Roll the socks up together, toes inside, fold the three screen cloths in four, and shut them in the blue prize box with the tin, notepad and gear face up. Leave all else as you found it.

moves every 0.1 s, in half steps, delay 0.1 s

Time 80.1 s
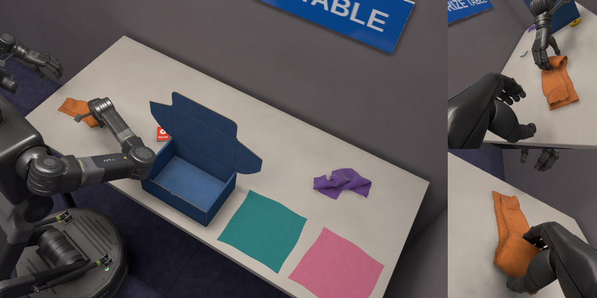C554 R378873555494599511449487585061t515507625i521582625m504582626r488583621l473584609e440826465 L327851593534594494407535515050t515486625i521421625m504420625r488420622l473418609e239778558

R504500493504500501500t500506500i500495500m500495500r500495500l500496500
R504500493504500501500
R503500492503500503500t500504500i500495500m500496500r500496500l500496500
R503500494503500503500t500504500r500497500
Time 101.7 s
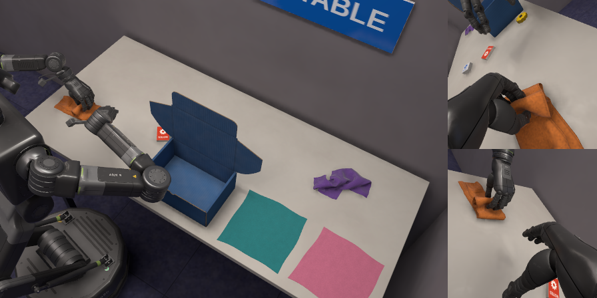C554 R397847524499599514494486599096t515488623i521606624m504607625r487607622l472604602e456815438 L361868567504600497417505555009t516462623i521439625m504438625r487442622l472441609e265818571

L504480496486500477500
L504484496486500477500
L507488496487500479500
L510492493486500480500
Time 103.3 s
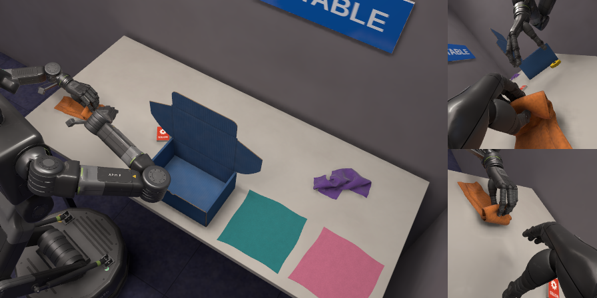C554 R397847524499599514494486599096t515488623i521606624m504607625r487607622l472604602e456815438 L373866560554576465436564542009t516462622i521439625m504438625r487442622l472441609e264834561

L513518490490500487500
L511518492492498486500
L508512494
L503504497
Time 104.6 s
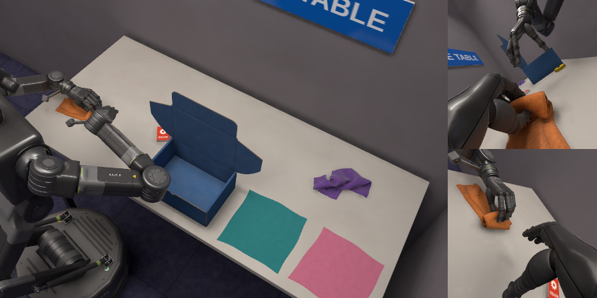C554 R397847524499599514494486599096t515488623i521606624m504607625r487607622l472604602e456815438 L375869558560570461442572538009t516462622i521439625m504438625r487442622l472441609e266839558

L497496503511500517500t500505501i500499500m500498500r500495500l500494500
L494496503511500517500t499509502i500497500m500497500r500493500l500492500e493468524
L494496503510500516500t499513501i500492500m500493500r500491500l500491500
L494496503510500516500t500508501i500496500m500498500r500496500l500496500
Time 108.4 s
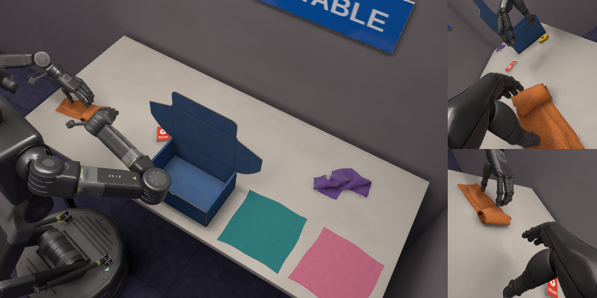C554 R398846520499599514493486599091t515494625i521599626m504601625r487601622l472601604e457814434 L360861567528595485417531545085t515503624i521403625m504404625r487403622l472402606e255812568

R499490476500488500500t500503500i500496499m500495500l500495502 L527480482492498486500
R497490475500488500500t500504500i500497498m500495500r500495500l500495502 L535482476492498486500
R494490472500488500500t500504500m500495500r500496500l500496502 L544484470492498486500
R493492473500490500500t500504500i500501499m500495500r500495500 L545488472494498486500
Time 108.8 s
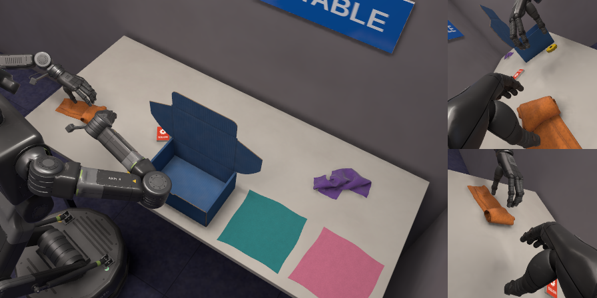C554 R397844515498599514486486598079t515499625i521591626m504595625r487595622l472594607e458811429 L366857563537591480420542542085t515503624i521403625m504404625r487403622l472402606e257816568

R494494483500494500500t500504500i500498500m500495500r500496500 L531492480497500492500
Rt499500500i500499500m499500500e503490497
Rt500504500i500496500m500499500
Rt500501500i500499500m500499500
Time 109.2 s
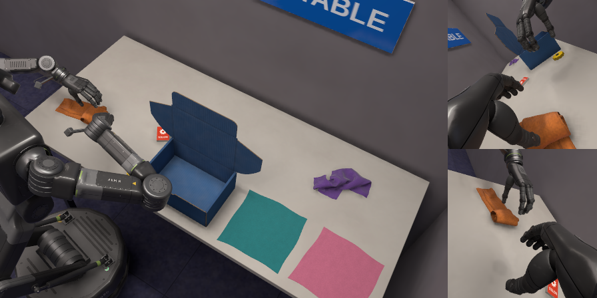C554 R396844512498599514482486597074t515502625i521590626m504591625r487590622l472592608e458810427 L372856560542588478422547541085t515503624i521403625m504404625r487403622l472402606e259819568

Rt500502500
Rt500506500i500497500m500497500 Lt505497501i500497499m500499500
Rt500511500i500494500m500496500 Lt531481501i501486496m500490500r500496500
Rt501511500i500494500 Lt553453488i503473489m500476498r499488497l497495497
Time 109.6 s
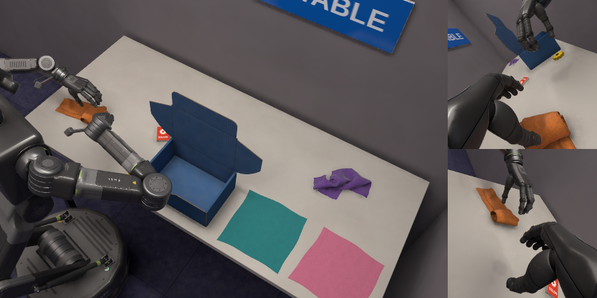C554 R396844513498599514482486597063t515509625i521586626m504588625r487590622l472592608e458810427 L371856560542588478422547541084t525498626i521398624m503401625r487402622l472402606e259819568

Rt500508500 Lt551429469i504466481m501457487r497469489l494490494
Rt500504500 Lt518420454i504470478m501460482r496462481l490478482
Lt487437460r497473484l490477480
Lm500490491r498487490
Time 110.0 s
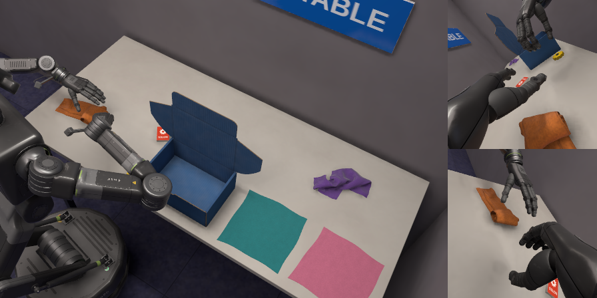C554 R396844513498599514482486597053t515517625i521583626m504586625r487590622l472592608e458810427 L371856560542588478422547541038t570410582i526360601m504354609r483363605l463383593e259819568

Lt488486490i501496496m500493493r499494494l497495493
Lt494495497r500495496l499498497
Rt500492500i500502500m500499500r500495500l500497501 Lt497499500r500496496
Rt500487500i500507500m500503500r500500499l501500500 Li500499498l500498497
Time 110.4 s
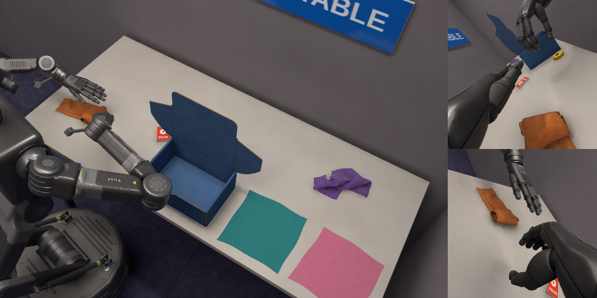C554 R396844513498599514482486597054t515515625i521583626m504586625r487589622l472591609e458810427 L371856560542588478422547541029t556396573i527356597m504347603r483356598l460379587e259819568

Ri500506500r500501500l500501500
Lt500500501
L501500499i500499498
L511520492499500499500
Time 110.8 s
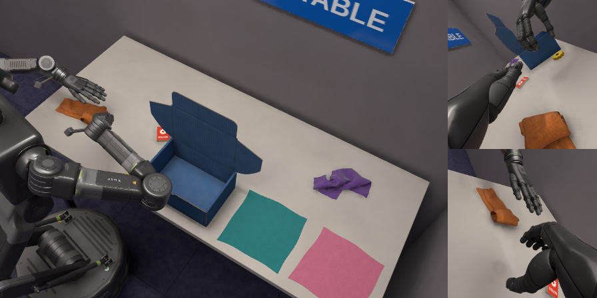C554 R396844513498599514482486597070t515504625i521589626m504589625r487590622l472591609e458810427 L371856560542588478422547541029t556396574i527358599m504347602r483355597l461379588e259819568

L524550482497500494500
L531566475496500493500t501500500
L531568475496500493500
L525558480496498493500
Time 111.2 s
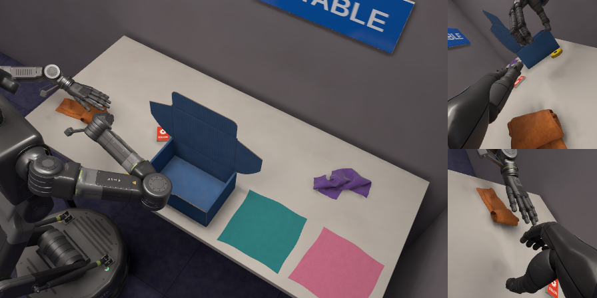C554 R396844513498599514482486597070t515504625i521589626m504589625r487590622l472591609e458810427 L377868556545586476424551540029t557396574i526359600m504347602r483355597l461379588e264829565

L521552484499498493500t499500500e518540482
R500498497 L517544489500500494500e517530486
L513540490t498499500
L510536493
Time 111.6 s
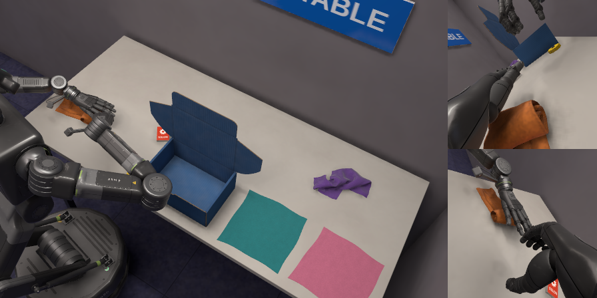C554 R396844512498599514482486597070t515504625i521589626m504589625r487590622l472591609e458810427 L381878553549584475426555539029t556396574i526359600m504347602r483355597l461379588e268836561

L507534493t499500500
L506526494t499500500
L504520496t501500500
L500514500t501500500
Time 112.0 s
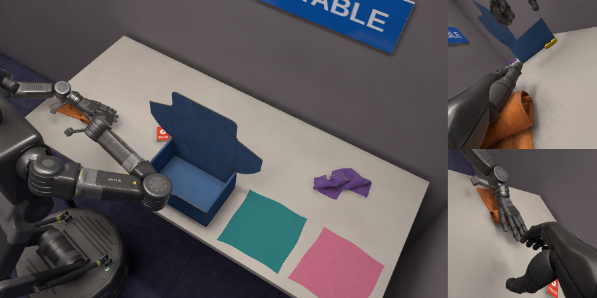C554 R396844512498599514482486597070t515504625i521589626m504589625r487590622l472591609e458810427 L382884552549584475426555539028t555396574i526359600m504347602r483355597l461379588e270840559

L494508503
L490504504
L484502507t501500500
L483500509
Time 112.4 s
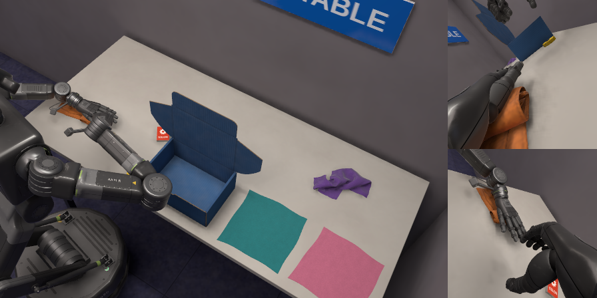C554 R396844512498599514482486597070t515504625i521589626m504589625r487590622l472591609e458810427 L380886553549584475426555539029t557396574i526359600m504347602r483355597l461379588e269840558

L482500510t501501500
L480500509t499500500
L479498510t497499500
L477498511t497499500
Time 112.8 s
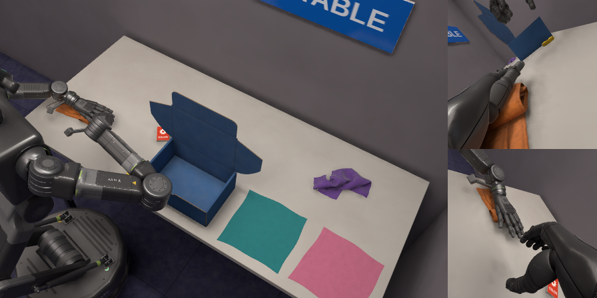C554 R396844512498599514482486597070t515504625i521589626m504589625r487590622l472591609e458810427 L376886555549584475426555539029t557397574i526359600m504347602r483355597l461379587e266839558

L475498511
L473500513t501500500
L472498514t501500500
L469498514e480484503
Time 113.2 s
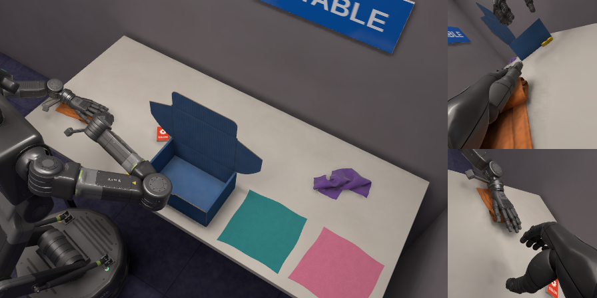C554 R396844512498599514482486597070t515504625i521589626m504589625r487590622l472591609e458810427 L371886558549584475426555539029t556396574i526359600m504347602r483355597l461379587e262837557

L467496516
L466498517
L466498517
L475498511
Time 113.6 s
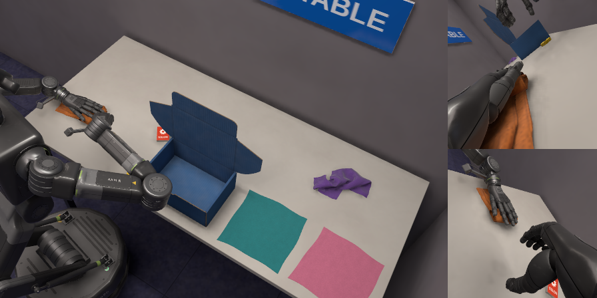C554 R396844512498599514482486597070t515504625i521589626m504589625r487590622l472591609e458810427 L364885562549584475426555539029t556396574i526359600m504347602r483355597l461378587e258834557

L487500504
hold
hold
L504484499503502506500
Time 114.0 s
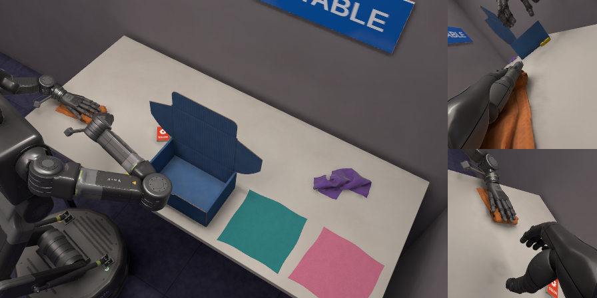C554 R396844512498599514482486597070t515504625i521589626m504589625r487590622l472591609e458810427 L362886562549584475426555539029t556396574i526359600m504347602r483355597l461378587e257833557

L506470500507502513500
L508462500509502517500
L510464499509502517500
L510464499508504514500
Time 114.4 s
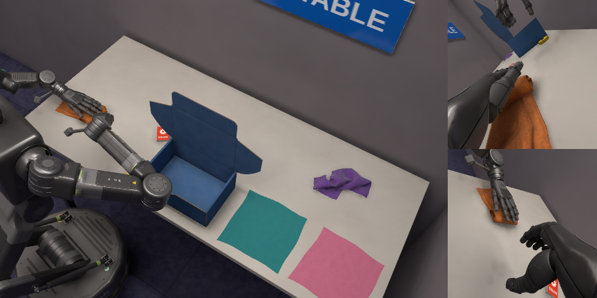C554 R396844512498599514482486597070t515504625i521589626m504589625r487590622l472591609e458810427 L363880563539589479421545543029t556396574i526359600m504347602r483355597l461378587e257827562

L511462497510504516500
L514462494511506520500
L517462494514508523500
L518462493516510524500
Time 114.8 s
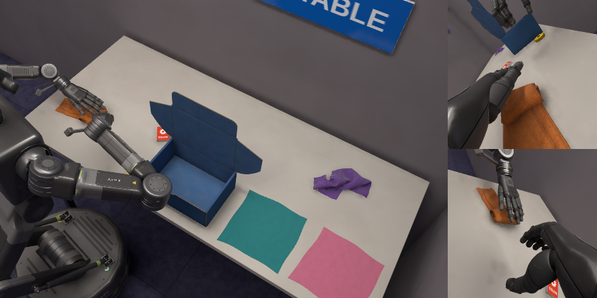C554 R396844512498599514482486597070t515504625i521589626m504589625r487590622l472591609e458810427 L365872562526595485418530549029t556396574i526359600m504347602r483355597l461378587e261822567

L521464490517510525500
L524464487517510525500e554490531
L527464487517510525500
L527464487517510525500
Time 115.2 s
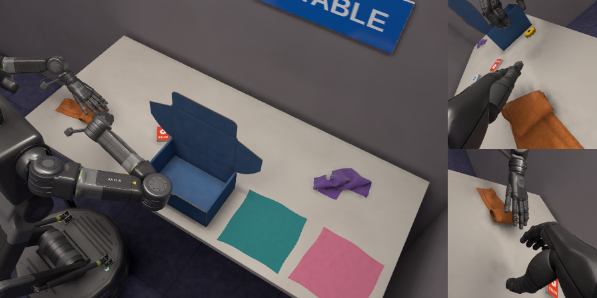C554 R396844512498599514482486597070t515504625i521589626m504589625r487590622l472591609e458810427 L369866561508600496419509557029t556396574i526359600m504347602r483355597l461378587e271820573

L527466487516508524500
L518476490510504516500
hold
hold
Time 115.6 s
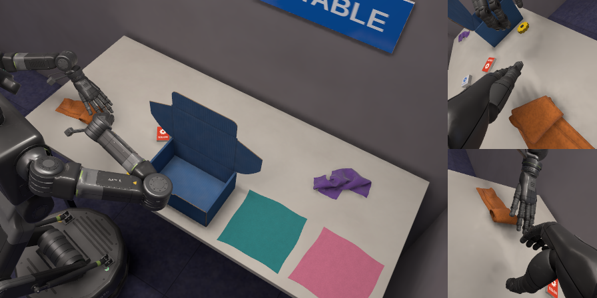C554 R396844512498599514482486597070t515504625i521589626m504589625r487590622l472591609e458810427 L373861559496600503420495560029t556396574i526359600m504347602r483355597l461378587e281820576

hold
hold
Li500500499l499499499
Lt510508504i499505505m500502502r500500501
Lt522531519i497515513m500512510r501506506l500501500
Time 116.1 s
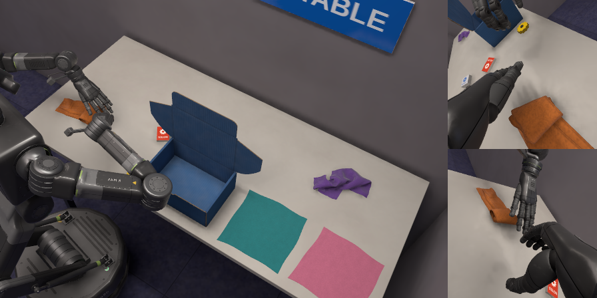C554 R396844512498599514482486597070t515504625i521589626m504589625r487590622l472591609e458810427 L372861559496600503420495560028t556396574i526360602m504347602r483355597l460378587e280820576

Lt515560537i496525518m500527518r502513512l504506507
Lt482583544i496524514m500535517r504528520l507510510
Lt444585531i498517509m500529512r504530517l509511510
Lt449556513m500519505l508511509
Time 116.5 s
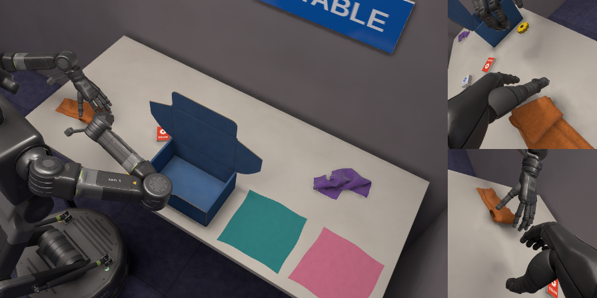C554 R396844512498599514482486597070t515504625i521589626m504589625r487590622l472591609e458810427 L372861559496600503421495560070t563468619i522389622m504380622r486376615l466386595e280820576

Lt465530499m500510502r501511504l504507505
hold
Lt493505498l501501501
L500500500501502501500t497499500i500502501m500503500r500504500l501502501
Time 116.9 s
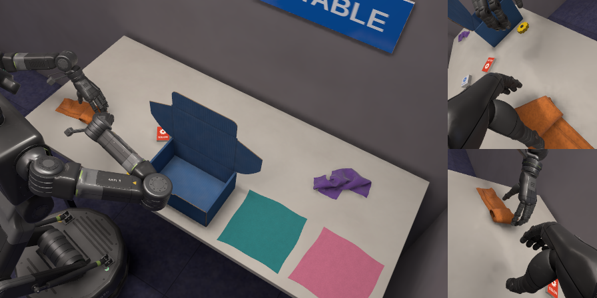C554 R396844512498599514482486597070t515504625i521589626m504589625r487590622l472591609e458810427 L372861559496600503420495560096t517511623i521394624m504393625r487393622l471395602e280820576

L499504501503502503500r500503500
L497510503504502504500t500496501i500505501m500503500r500503500l501502501
L496516501506502506500t500494501i500503501m499500500r500503500l500502502
L497518500506504506500t500490502i500504501m500501500r500506500l500504503
